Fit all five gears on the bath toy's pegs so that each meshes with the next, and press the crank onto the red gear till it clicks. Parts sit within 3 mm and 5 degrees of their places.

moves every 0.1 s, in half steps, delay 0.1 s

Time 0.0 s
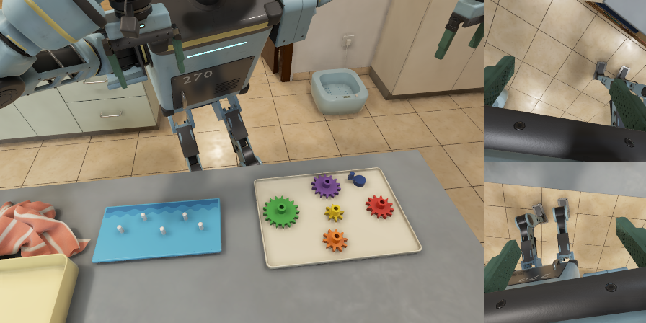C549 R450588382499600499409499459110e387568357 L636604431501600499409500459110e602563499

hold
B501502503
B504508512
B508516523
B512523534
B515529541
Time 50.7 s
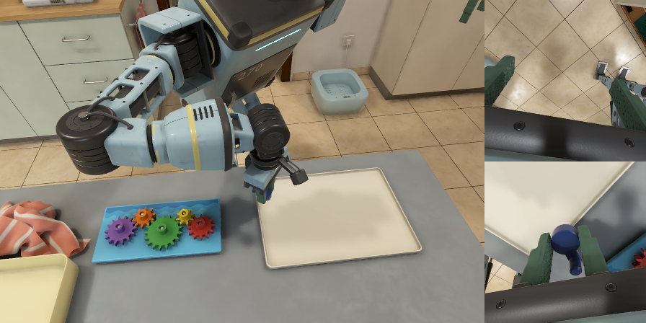C549 R503650349500600500449500414030e423591345 L672604483501600500424500435110e621563539

R399502468
R399502468
R403504469
R412506472
R437512479
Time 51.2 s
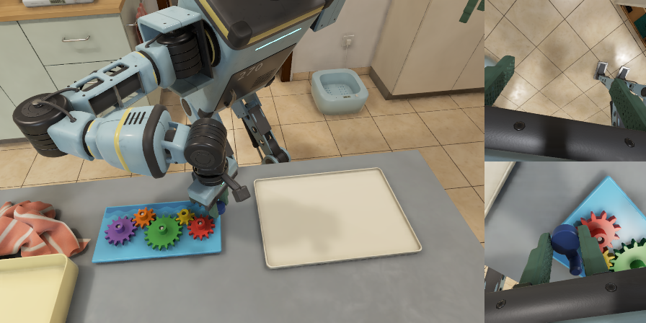C549 R478651342500600500449500414030e403594358 L672604483501600500424500435110e621563539

R462514486
R483510494
hold
hold
hold
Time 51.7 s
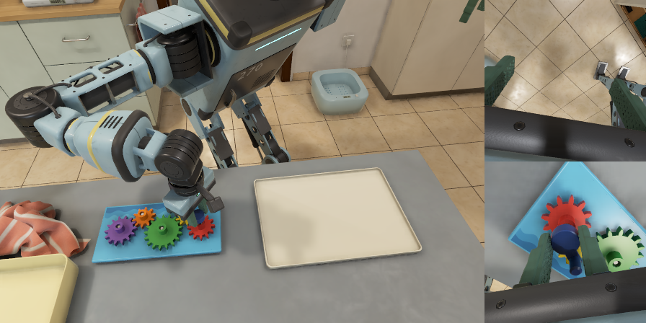C549 R468653338499600500449500414030e396596364 L672604483501600500424500435110e621563539

R504510495
R505518493
R502516494
hold
R500502500
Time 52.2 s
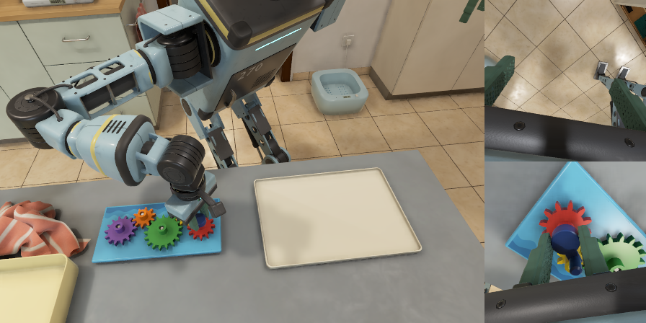C549 R469656337499600500449500414030e397596363 L672604483501600500424500435110e621563539

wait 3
R500502500
R500504500
R500510500
R500514500
R500516500
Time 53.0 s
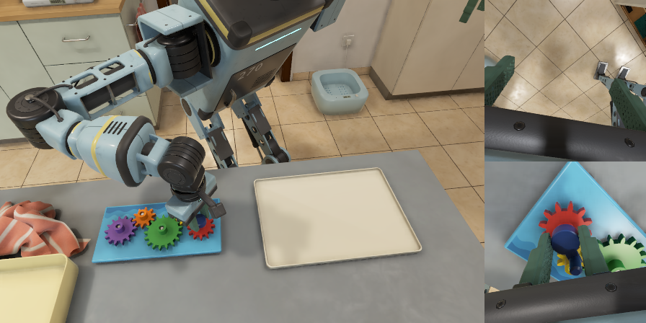C549 R469657337499600500449500414030e397596363 L672604483501600500424500435110e621563539

R501516498
R500516500
R500516500
R500518500501500498500
R500516500
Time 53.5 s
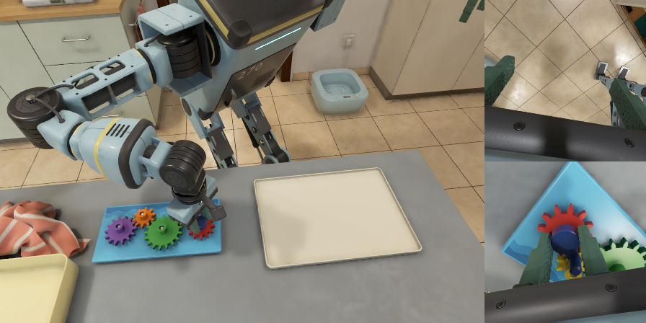C549 R469659337499600500449499414030e397596363 L672604483501600500424500435110e621563539

R500508500
R500500500
R500496500
R500492500
hold
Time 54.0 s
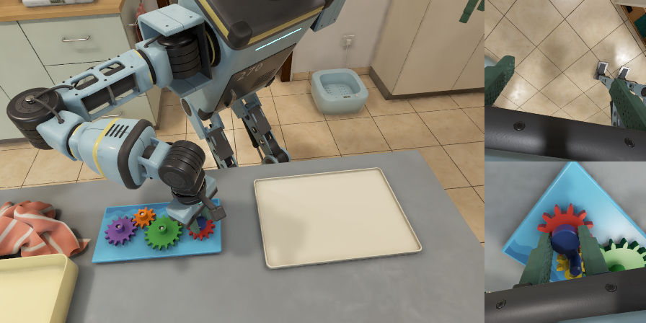C549 R469659337500600500449500414030e397596363 L672604483501600500424500435110e621563539

hold
hold
R500504500
R500506500
R500506500
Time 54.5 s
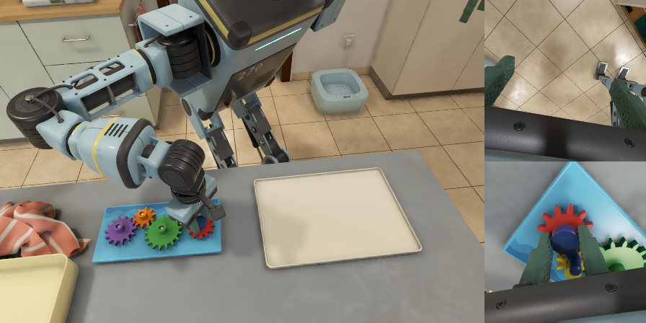C549 R469659337500600500449500414030e397596363 L672604483501600500424500435110e621563539

R500502500500500500514
hold
hold
hold
R500496500
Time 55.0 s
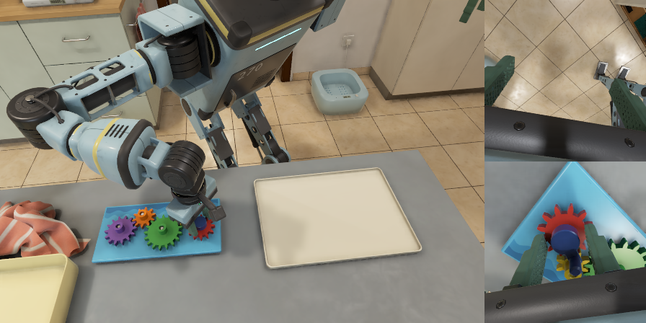C549 R469659337500600500449500414044e397596363 L672604483501600500424500435110e621563539

R500474500
R497446501500500500509
R489420507
R478404513500500500525
R467410522e477504523
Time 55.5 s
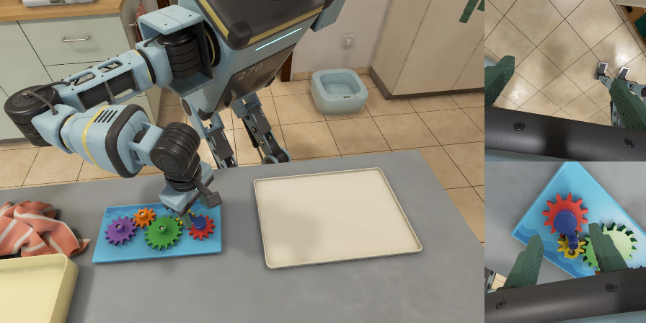C549 R467646338500600500448500414059e395595365 L672604483501600500424500435110e621563539

R458428527500500500513e477512528 Le503504499
R465450521
R476468513
R489488507
R497496503
